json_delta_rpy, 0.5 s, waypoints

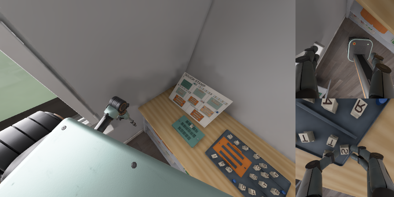R 225 -703 46, 0 1 -100, 1 -100 -1, 28, tips 0 -23 146, 12 22 147, -12 22 147. L 321 289 154, 0 0 -100, 0 -100 0, 126, tips 0 75 145, 12 -74 147, -12 -74 147. Base. Camera 118 27 844, 54 23 -81, 39 -92 0

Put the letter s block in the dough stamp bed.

{"right": {"position": {"x": 0.1, "y": 0.2, "z": -13.1}, "rotation": {"roll": -0.4, "pitch": -0.1, "yaw": 0.5}, "thumb": {"thumb_x": 0.0, "thumb_y": -0.1, "thumb_z": 0.0}, "index": {"index_x": 0.0, "index_y": -0.3, "index_z": 0.0}, "middle": {"middle_x": 0.0, "middle_y": -0.6, "middle_z": -0.1}}, "left": {"position": {"x": 0.2, "y": 0.3, "z": -0.2}, "rotation": {"roll": -0.1, "pitch": 0.1, "yaw": 0.0}}}
